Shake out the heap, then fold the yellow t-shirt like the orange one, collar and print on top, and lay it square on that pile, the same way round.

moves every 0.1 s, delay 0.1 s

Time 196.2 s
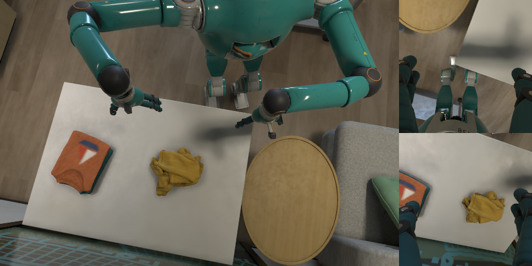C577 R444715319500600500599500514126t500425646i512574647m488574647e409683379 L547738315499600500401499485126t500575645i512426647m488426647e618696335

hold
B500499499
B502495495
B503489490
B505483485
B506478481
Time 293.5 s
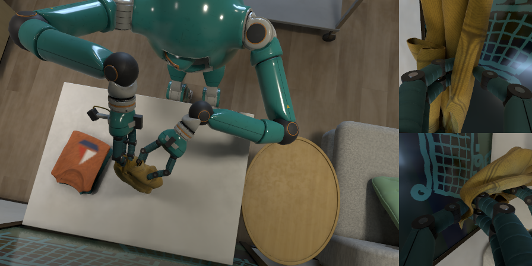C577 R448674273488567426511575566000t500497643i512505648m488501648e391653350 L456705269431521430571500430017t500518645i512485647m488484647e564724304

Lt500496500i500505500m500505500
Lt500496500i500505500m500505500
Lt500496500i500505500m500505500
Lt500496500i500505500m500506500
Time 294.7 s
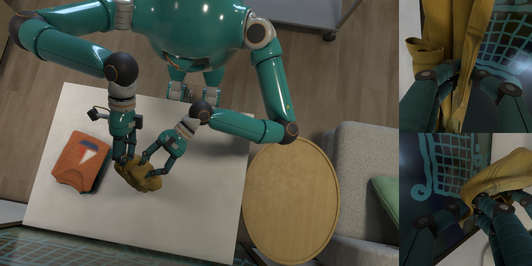C577 R448674273488567426511575566000t500497643i512505648m488501648e391653350 L456705269431521430571500430000t500509646i512497647m488497647e564724304

Lt500468479m500526484
Lm500525485
hold
hold
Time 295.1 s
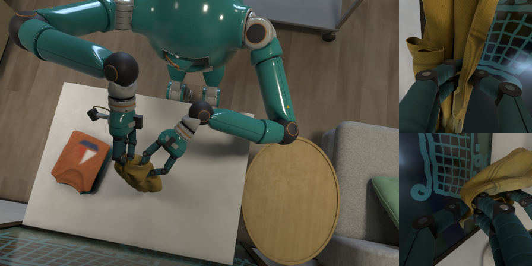C577 R448674273488567426511575566000t500497643i512505648m488501648e391653350 L456705269431521430571500430000t500508645i512497647m488498646e564724304

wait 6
L502500500499500498500
R500500500500499500500 L505499499499501496500
R501500500 L509498498498502493500
R501501500501499500500 L512497497497503490500
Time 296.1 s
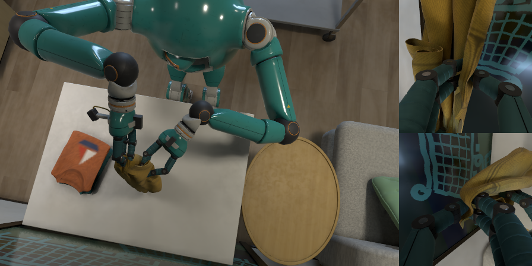C577 R448674273488567426510575566000t500497643i512505648m488501648e391653350 L457705269431522431571498429000t500508645i512497647m488498646e565723304

R502501500501498500500 L514496498496505487500
R502501500501498500500 L517494497496505484500
R502502500500498500500 L518493497496505483500e518468505
R502502500500497500500 L517492498496505482500
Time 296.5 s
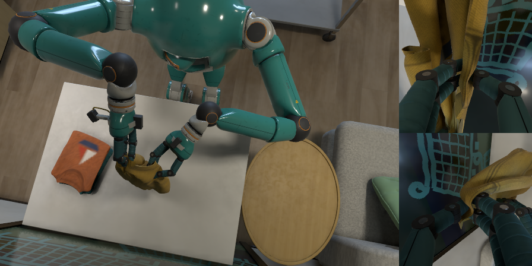C577 R448675273490568427509574567000t500497643i512505648m488501648e391654350 L463704268433531433565481426000t500508645i512498647m488498646e572714305

R501501500501497500500 L517491497495506482500i500525485
R501502500501497500500 L517492497496506482500
R502501499 L517490497496505483500
R502501499500498500500 L516489498495505483500
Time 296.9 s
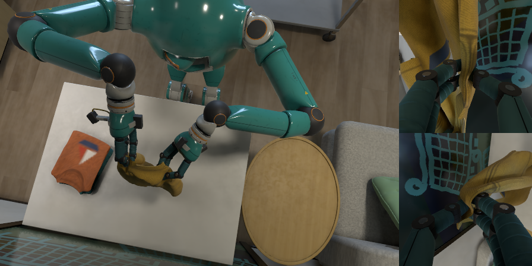C577 R449676273493568427506573568000t500497643i512505648m488501648e390654350 L471701267437544436551461423000t500508645i512498647m488498646e577702307

R502501500501497500500 L515489498495506482500
R501501500501497500500 L515489498496506482500
R501501500501497500500 L515487498496505482500
R502502500 L514486498495505483500
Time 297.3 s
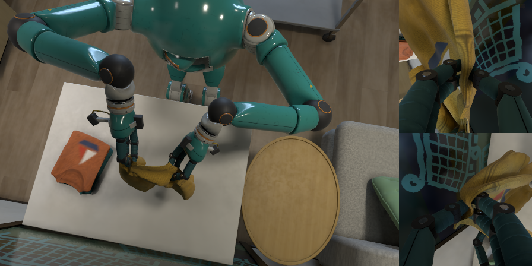C577 R450676272496569428503572569000t500497643i512505648m488501648e389655350 L477696266444555438532445423000t500508645i512498647m488498646e578693309

R502502500500498500500 L513485499495505483500
R502501499500497500500 L514485499495505482500
R501501499501497500500 L513483499496505482500
R501502500501497500500 L512482499496505483500
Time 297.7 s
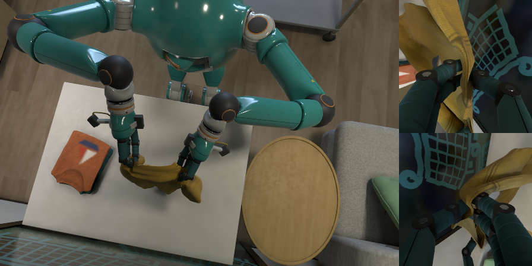C577 R451677272499569428501572569000t500497643i512505648m488501648e388656350 L484690266455563437510433426000t500508645i512498647m488498646e577686310

R502502500 L512481499495505483500
R501501500500498500500 L512482499495505483500t500470480
R501501500501498500500 L510484499496504485500
R500501500501498500500 L508487499497503488500
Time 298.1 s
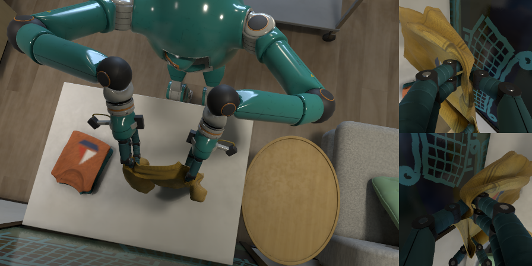C577 R452678272501570429498571570000t500497643i512505648m488501648e388656349 L489683265467569436487429431000t500507645i512498647m488498646e574678311

L506490500498503492500
R500500500500499500500 L503493500499502495500
L502497500499500497500
L501499500
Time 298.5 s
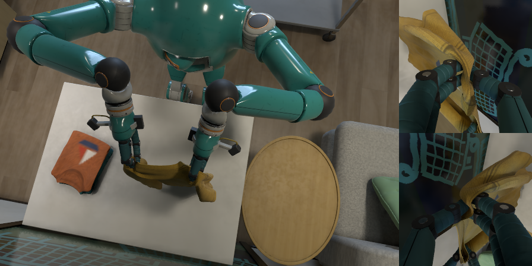C577 R452678272503571429497571571000t500497643i512504648m488501648e388657349 L492678265473571435475429434000t500507645i512498647m488498646e571675312

hold
hold
hold
hold
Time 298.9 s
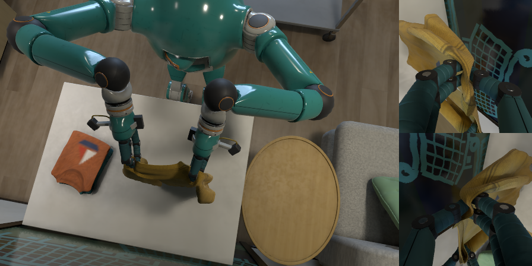C577 R452678272503571429497571571000t500497643i512504648m488501648e388657349 L492678265474571434474429434000t500507645i512498647m488498646e571674312

hold
hold
hold
hold
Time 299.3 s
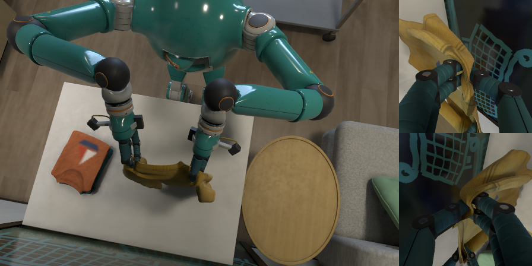C577 R452678272503571429497571571000t500497643i512504648m488501648e388657349 L492678265474571434474429434000t500507645i512498647m488498646e571674312

hold
hold
hold
hold
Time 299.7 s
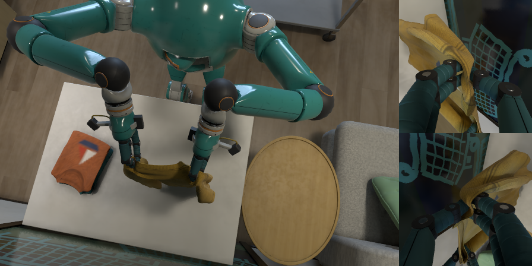C577 R452678272503571429497571571000t500497643i512504648m488501648e388657349 L492678265474571434474429434000t500507645i512498647m488498646e571674312

hold
hold
hold
hold
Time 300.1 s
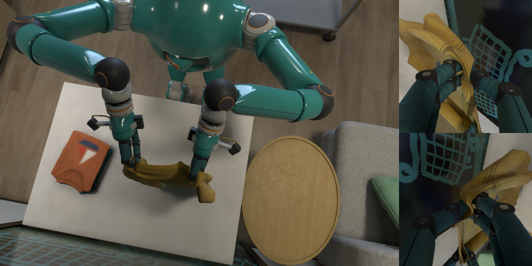C577 R452678272503571429497571571000t500497643i512504648m488501648e388657349 L492678265474571434474429434000t500507645i512498647m488498646e571674312

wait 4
R500500499500498500500 L500500500500503500500
R499500499500495500500 L500500499500505500500
R498501499500492500500 L500501499500509500500
R498502499500488500500 L500502499500512500500
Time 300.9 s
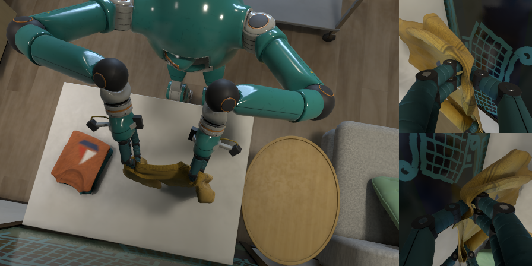C577 R452678272506571430494571570000t500497643i512504648m488501648e387657350 L492678265472571435472429435000t500507645i512498647m488498646e572675312

R498502498499485500500 L500502498500515500500
R497501498499483501500 L500502497500517500500e513508503
R497501497499482501500 L499503497500518500500
R497501497500482500500 L499502498501518501500
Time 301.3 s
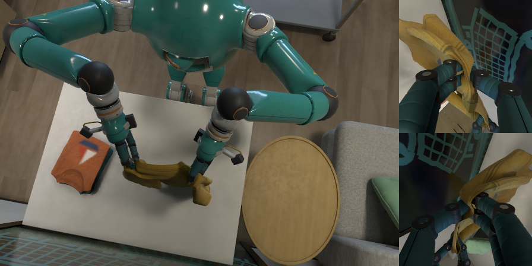C577 R452679271520571432480571568000t500497643i512504648m488501647e381662350 L491679264460571442459429442000t500507645i512498647m488499646e576678312

R497501497500483500500 L499501498501518501500
R498502497499483500500e492509501 L500502497500518500500
R498502498499482500500 L500502497500518500500
R497502498500483500500 L499502498500518500500
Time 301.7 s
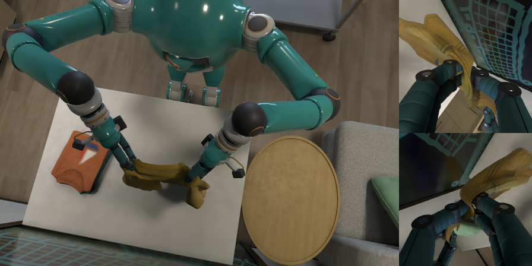C577 R451679270537571439463571560000t500497643i512504648m488501647e377667351 L491679264446571455446429455000t500507645i512498647m488499646e579682312

R498502497500484500500 L498502498500516500500
R499502497500486501500 L499502498500514500500
R499501498500490501500 L500501498500510500500
R499498498500493500500 L500499497500506500500
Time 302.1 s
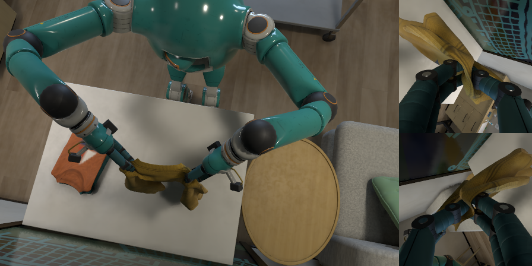C577 R451680269550571450450571550000t500497643i512504648m488501647e376671349 L490680263436571469436429469000t500507645i512498647m488499646e578685310

R498486491 L498486490500503500500
R497479487 L497478487
R501503505 L501503505
R505531525 L505532525
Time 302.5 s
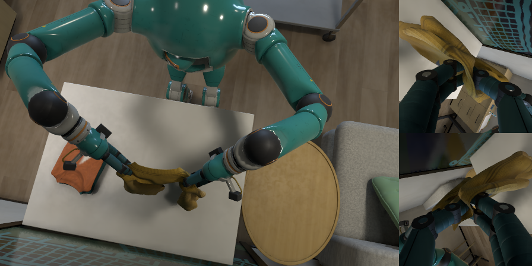C577 R450675266553571453447571547000t500498643i512504648m488501647e380670346 L489675260435571473435429473000t500507645i512498647m488499646e573683309

R501512510 L503512510
R496473482 L497473482
R498486489 L497486489
R503526517e483506513 L503526517
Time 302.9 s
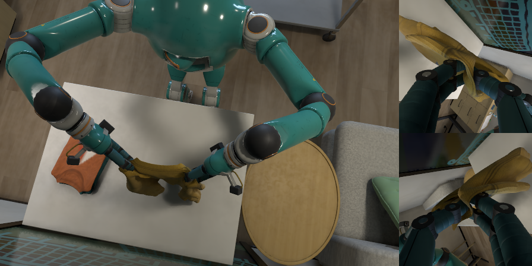C577 R451677268553571453447571547000t500498643i512504648m488501647e378671346 L490677262435570473435429473000t500507645i512498647m488499646e575684309

R502524517 L504524517
R499491493 L499491493
R498484484 L497484485
R499499495 L499500495
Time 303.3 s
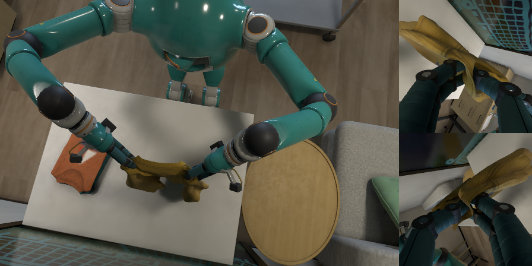C577 R451680270553571453447571547000t500498643i512504648m488501647e376672348 L490680264435570472435429473000t500507645i512498647m488499646e577686310

R500506505 L501506505
hold
L501500502
hold
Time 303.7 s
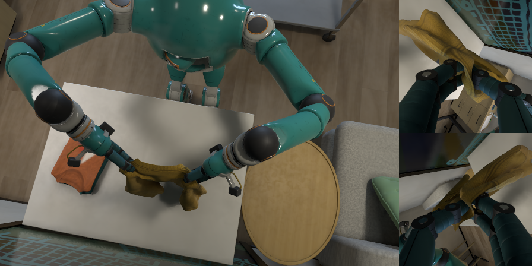C577 R451680270553571453447571547000t500498643i512504648m488501647e376672348 L490680263435571473435429473000t500507645i512498647m488499646e577686310

hold
hold
hold
hold
